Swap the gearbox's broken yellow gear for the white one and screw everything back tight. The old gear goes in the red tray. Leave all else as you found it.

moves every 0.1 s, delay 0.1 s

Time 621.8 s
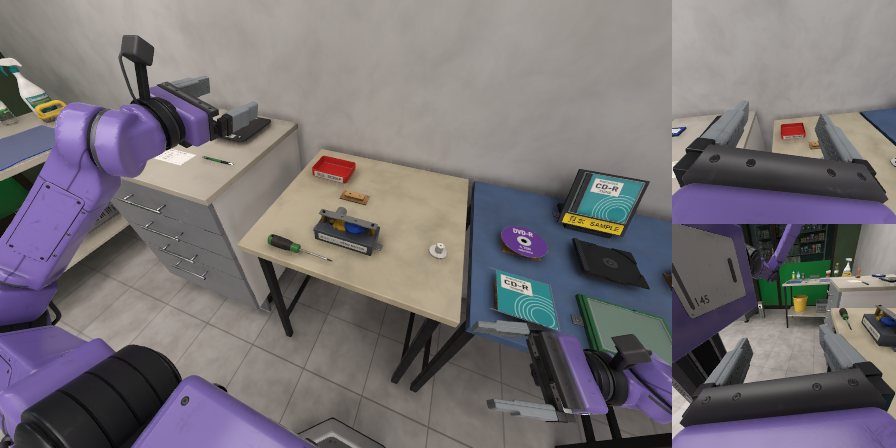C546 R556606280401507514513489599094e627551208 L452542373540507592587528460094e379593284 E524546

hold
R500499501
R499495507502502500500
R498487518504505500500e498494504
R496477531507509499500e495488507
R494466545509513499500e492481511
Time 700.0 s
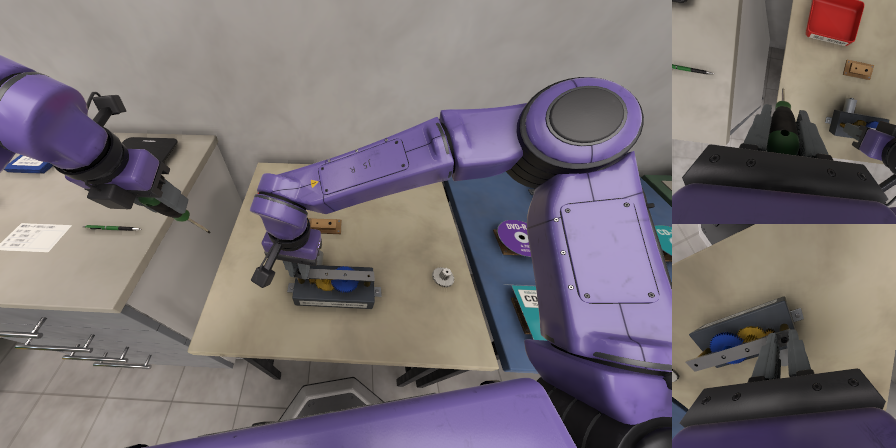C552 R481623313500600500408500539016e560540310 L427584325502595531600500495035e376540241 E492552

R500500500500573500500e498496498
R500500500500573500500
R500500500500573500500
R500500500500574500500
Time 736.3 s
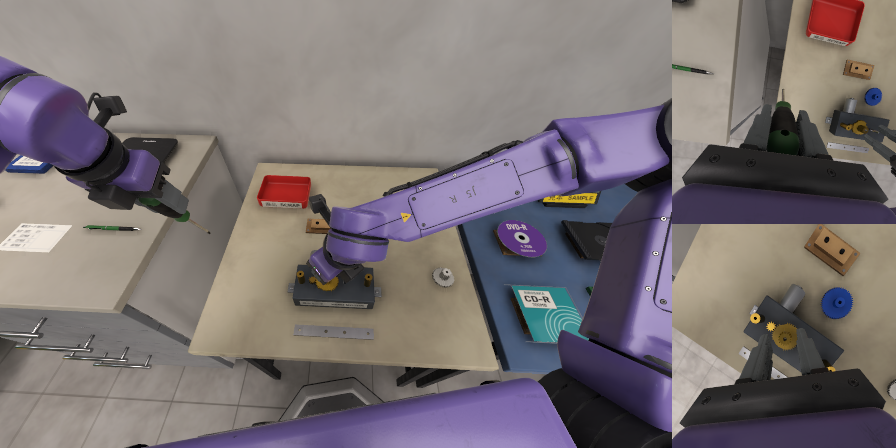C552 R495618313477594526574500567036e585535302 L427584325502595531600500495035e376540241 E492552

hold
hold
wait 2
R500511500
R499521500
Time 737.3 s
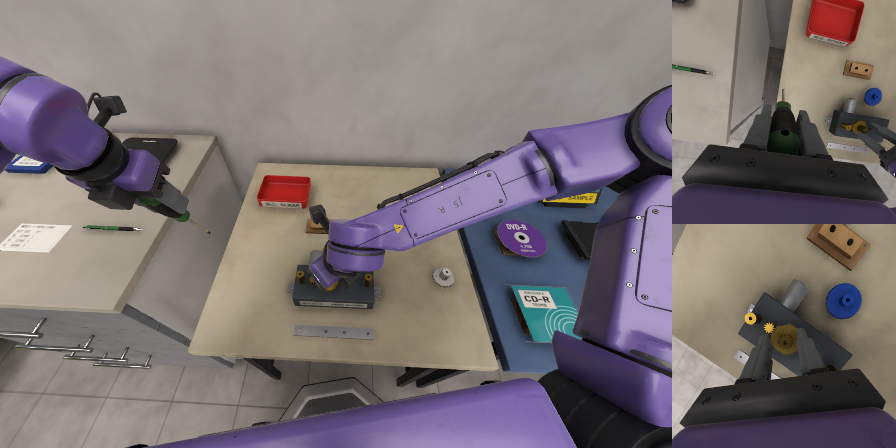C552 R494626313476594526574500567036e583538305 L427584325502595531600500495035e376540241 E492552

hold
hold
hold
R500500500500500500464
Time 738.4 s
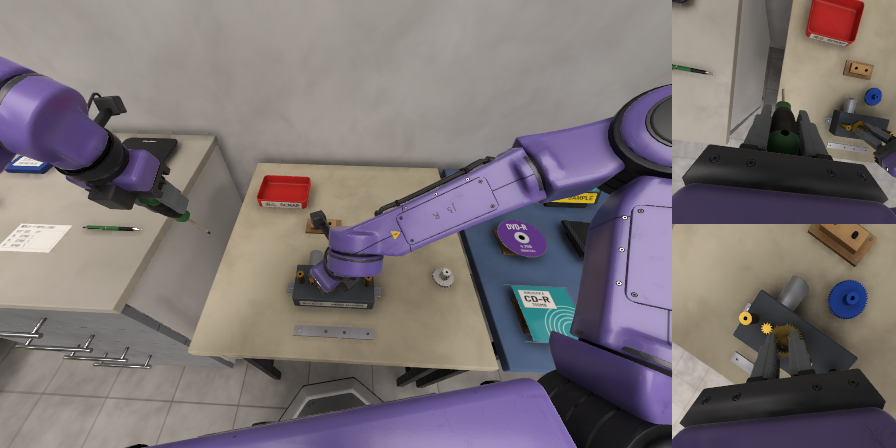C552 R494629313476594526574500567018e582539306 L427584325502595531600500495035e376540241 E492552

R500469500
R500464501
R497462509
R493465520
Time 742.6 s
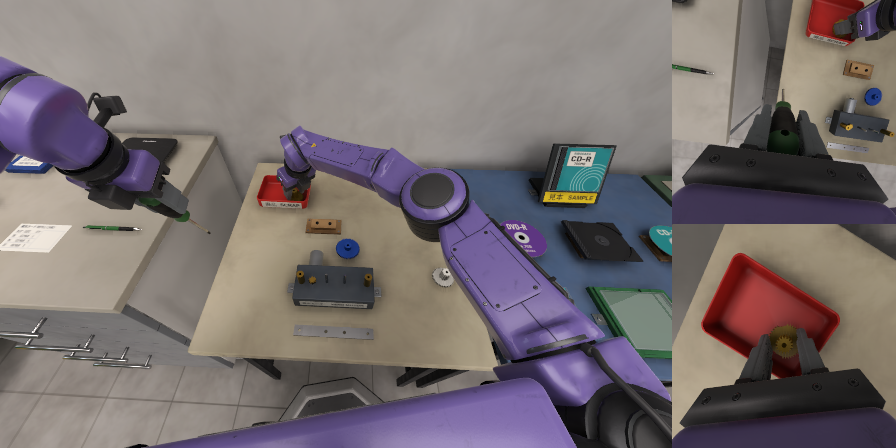C552 R467639388478594527579501562036e538572315 L427584325502595531600500495035e376540241 E492552

R512474489
R524472480500498499500
R539478471500497499500
R550486464499495499500e570463499
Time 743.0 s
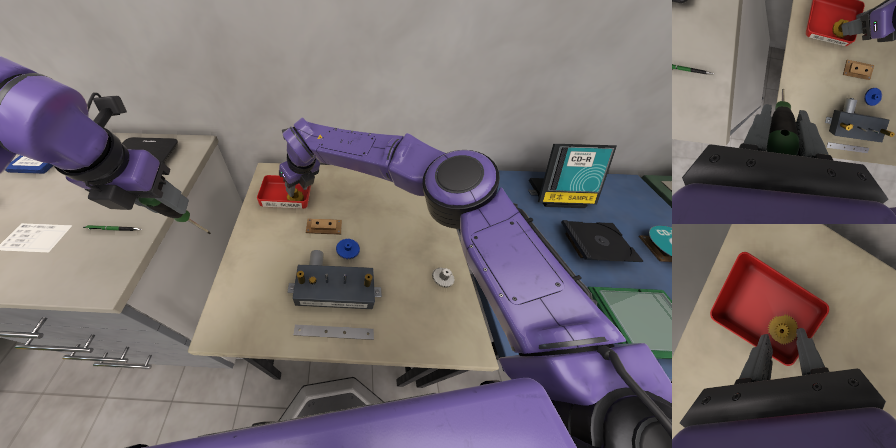C552 R472631385478594527578500563036e545565316 L427584325502595531600499495035e376540241 E492552

R557492460499494499500
R560495458498494499500
R561497457498494499500
R561497458498494499500
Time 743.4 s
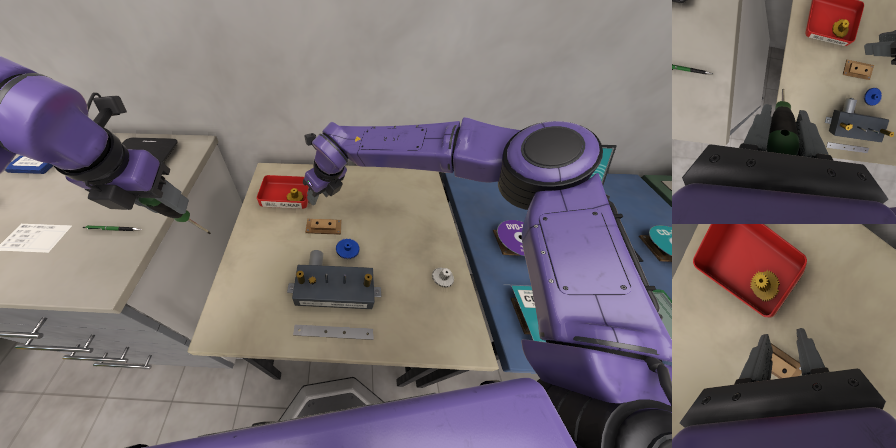C552 R490628372477594526574499567036e567554315 L427584325502595531600500495035e376540241 E492552

R560498458498494499500
R560498458498494499500
R560498458498493499500
R561498458498493499500
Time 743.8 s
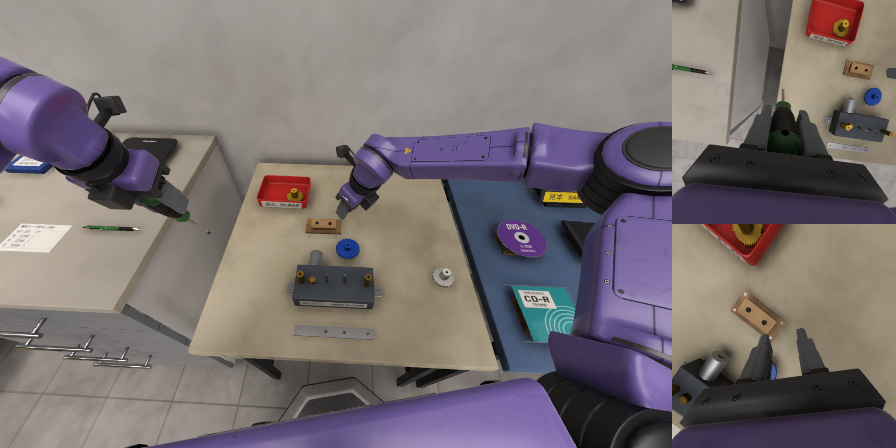C552 R509627359476594524570500572036e589550308 L427584325502595531600499495035e376540241 E492552

R561497458499493499504
R561498458499494499500
R561499458499494498500
R560500458498494498500
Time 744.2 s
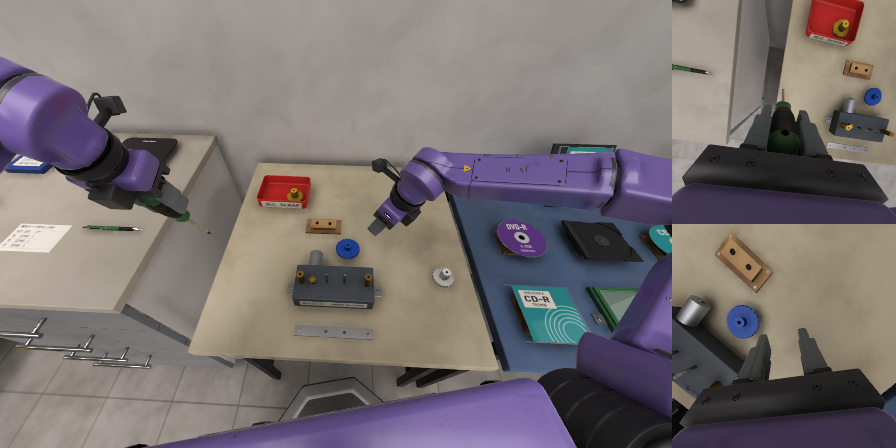C552 R529626346475594521564499577040e610551294 L427584325502595531600499495035e376540241 E492552

R560500458498494498500
R560501458498494499500
R559501458499493499500
R558502458499493499500
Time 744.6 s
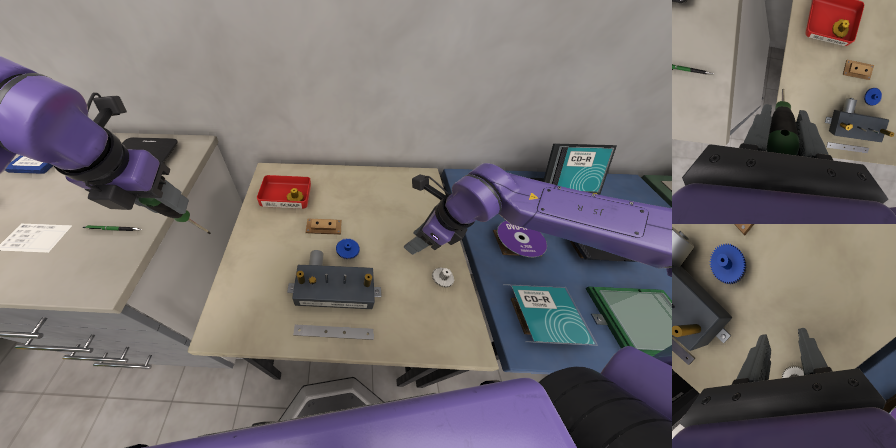C552 R549626333475595519559499581040e627563274 L427584325502595531600499495035e376540241 E492552

R553504461498494499500
R546509467498495499500
R534511476
R520509486
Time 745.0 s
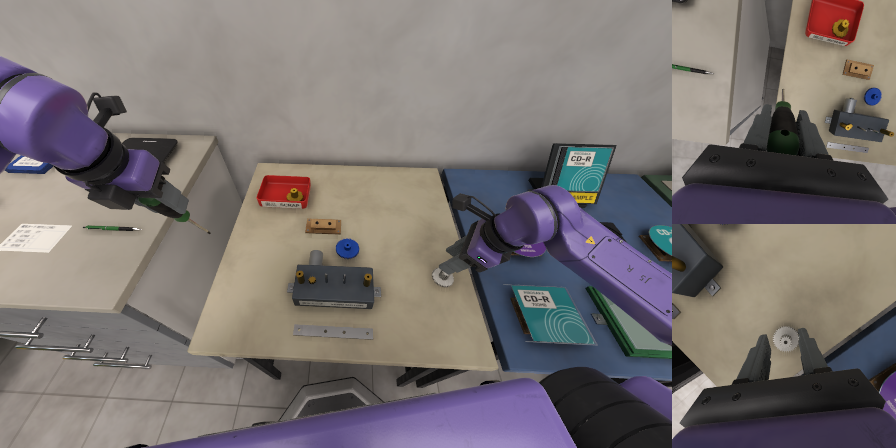C552 R565627321473595517553500585040e631591250 L427584325502595531600500495035e376540241 E492552

R510505494
R504502498
hold
hold
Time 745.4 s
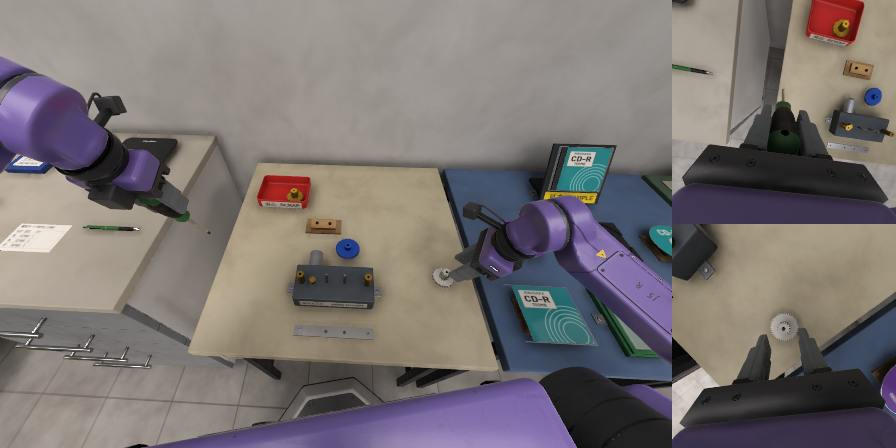C552 R569629319474595516552500585040e630596243 L427584325502595531600500495035e376540241 E492552

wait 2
R496512502
R493523504
R491530505
R492529505
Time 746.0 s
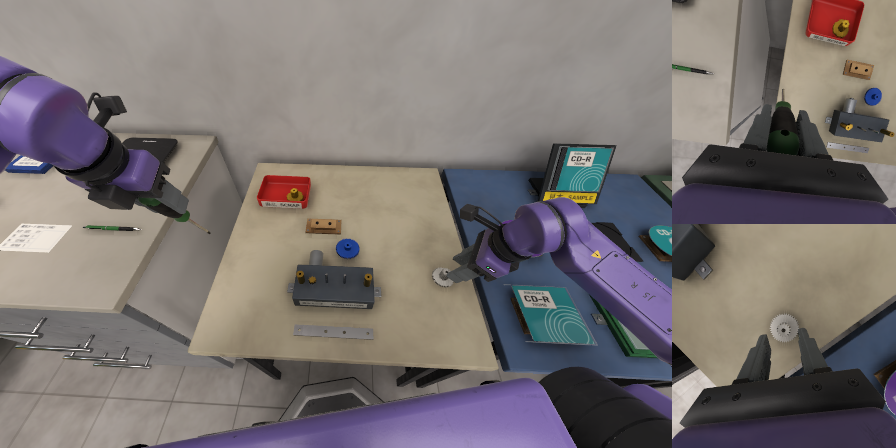C552 R568632319474595516553500585040e630595244 L427584325502595531600500495035e376540241 E492552

R494520503
R497511502
hold
R500501500
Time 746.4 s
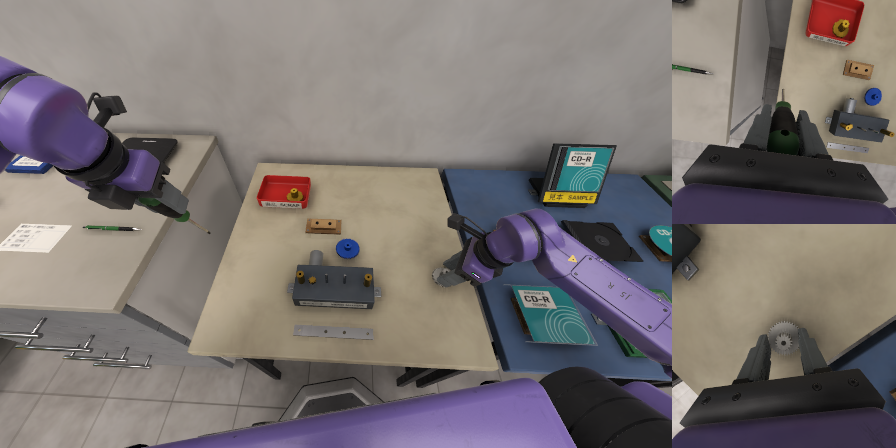C552 R566640320474595516553500585040e630595245 L427584325502595531600500495035e376540241 E492552

hold
R500500499500500500460
hold
hold
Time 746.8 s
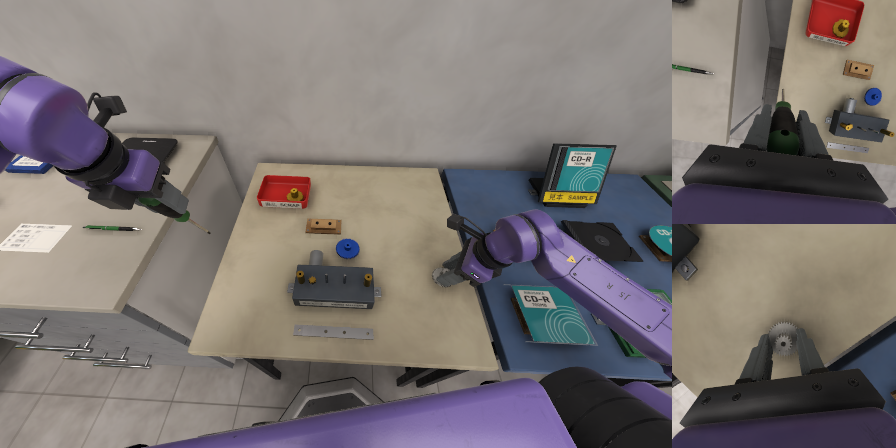C552 R566640320474595516553500585020e630595245 L427584325502595531600500495035e376540241 E492552

hold
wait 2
R500494500
R498487500
R489476499500501500500
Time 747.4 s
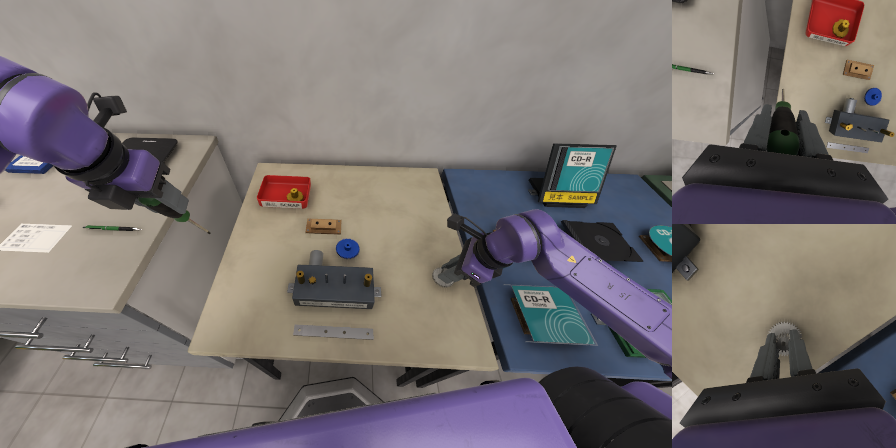C552 R566639320474595516553500585018e630595245 L427584325502595531600500495035e376540241 E492552

R476467499500502500500
R461462500500504500500
R450463503500505500500
R443464503500506500500
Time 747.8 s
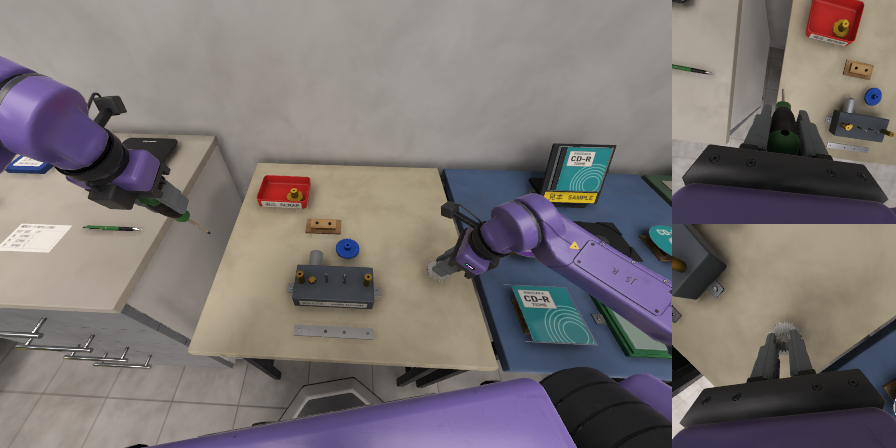C552 R558629320475595516555500584018e631590252 L427584325502595531600500495035e376540241 E492552

R441465501500507500500e485408557
R439466495500508501500e473412551
R438468489500507501500
R436474485500507502500
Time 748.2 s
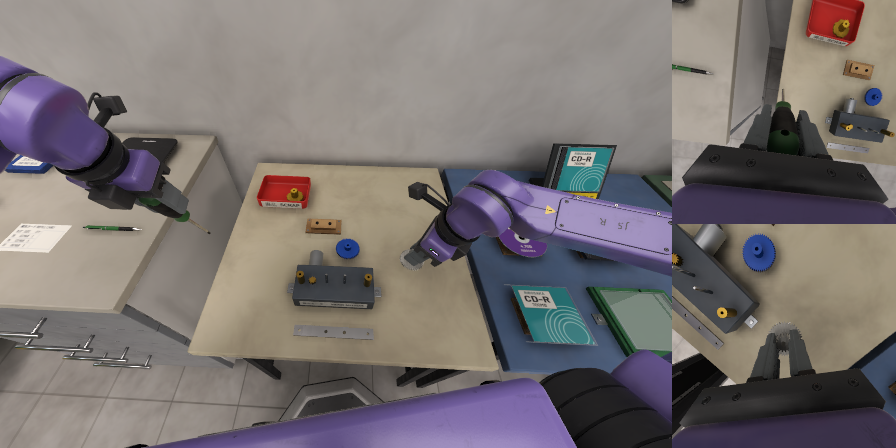C552 R537616320478596519562499578018e625555274 L427584325502595531600500495035e376540241 E492552

R435481484500507502500
R433489486500507502500
R432495489499507501500
R430498491499507501500
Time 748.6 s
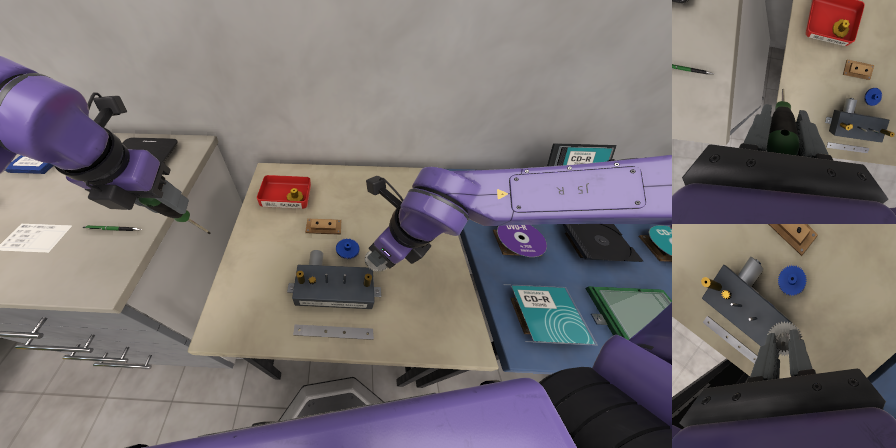C552 R519611316479596521568499573018e612541285 L427584325502595531600500495035e376540241 E492552

R432502492500507502500
R444511493500506502500
R460520494
R478519497
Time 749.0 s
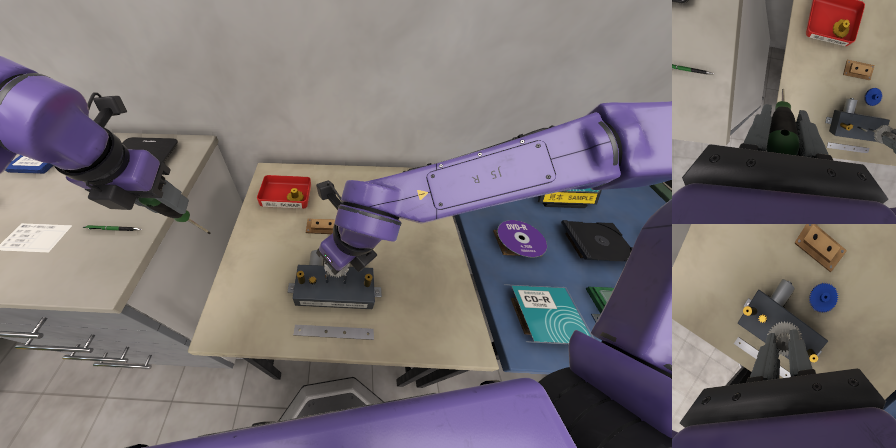C552 R497614313481596522573499568018e587532299 L427584325502595531600500495035e376540241 E492552

hold
hold
hold
R500500499
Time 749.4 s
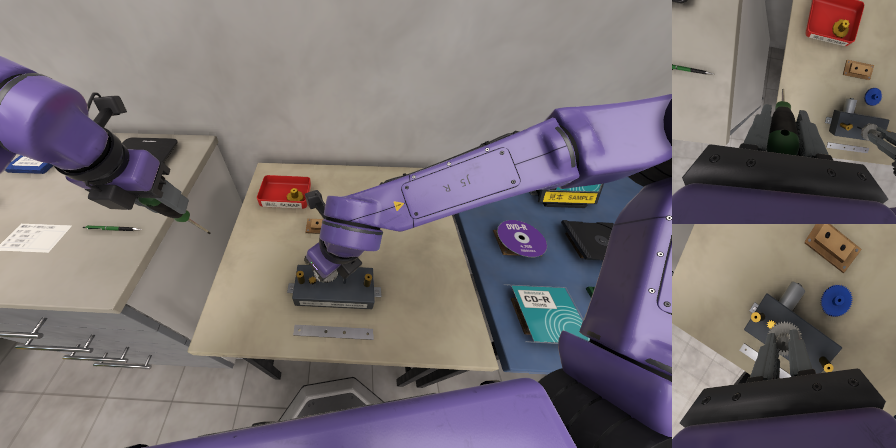C552 R494617313480595522574500568018e583532301 L427584325502595531600500495035e376540241 E492552

hold
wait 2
R500501500500503500500
R500503500500507500500
R500505500500508500500
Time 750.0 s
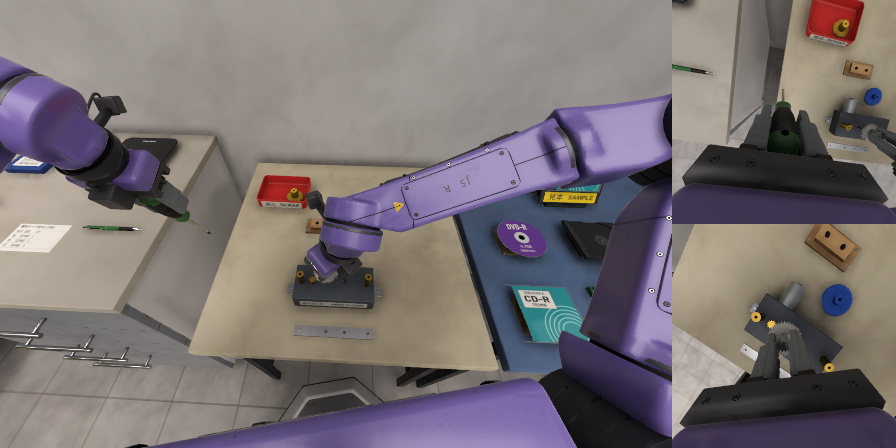C552 R494617313480595522575500567018e583532301 L427584325502595531600500495035e376540241 E492552

R500507500
R501507500
R501508500
R501508500
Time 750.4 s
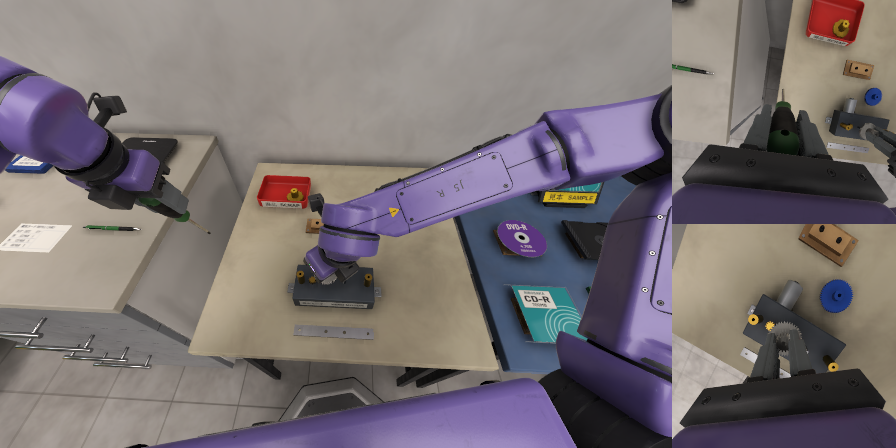C552 R495620313481596523579500562018e581533302 L427584325502595531600500495035e376540241 E492552

R500508500
R500508500
R500507500
R500507500
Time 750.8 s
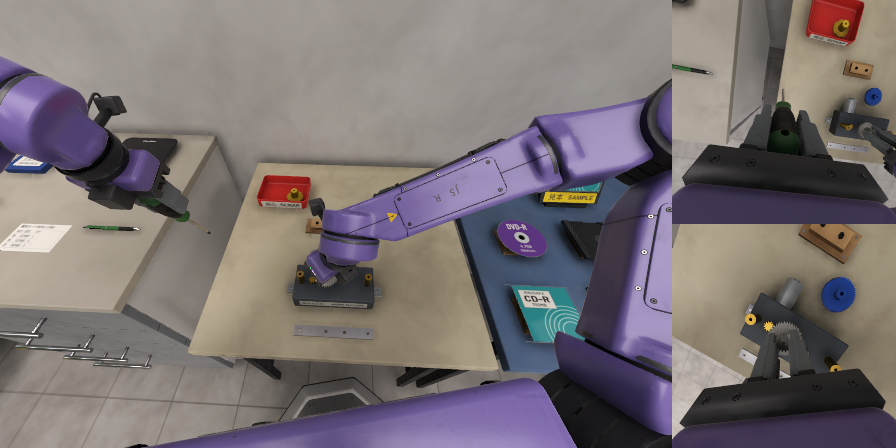C552 R495622313481596523579500562018e581533302 L427584325502595531600500495035e376540241 E492552

R500507500
R500508500
R500508500
R500508500
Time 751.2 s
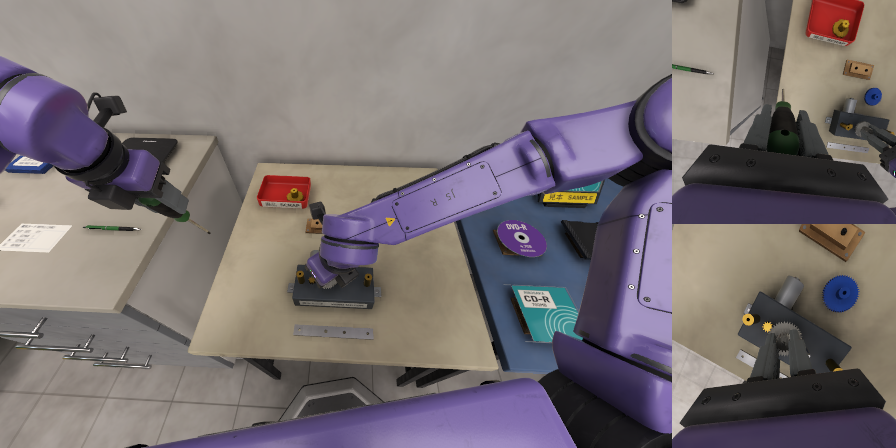C552 R495625313481595523579500562018e580534303 L427584325502595531600500495035e376540241 E492552

R500507500
R500507500
R500507500
R500507500
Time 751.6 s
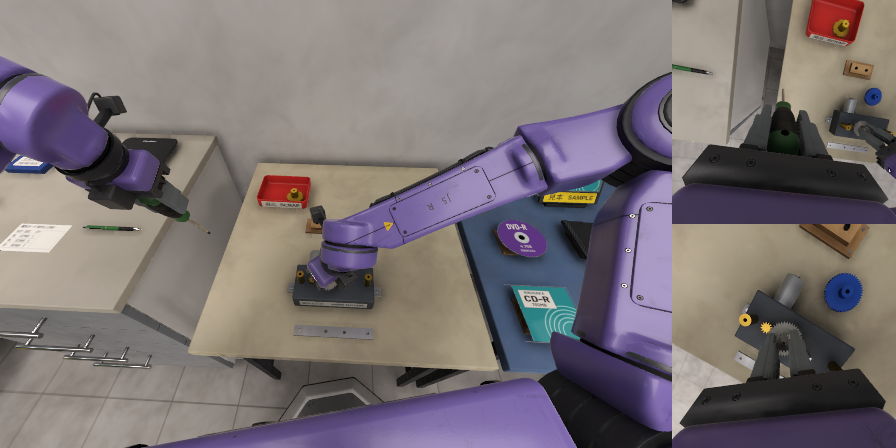C552 R495627313481595523579500562018e579535304 L427584325502595531600500495035e376540241 E492552

R500505500
hold
hold
hold
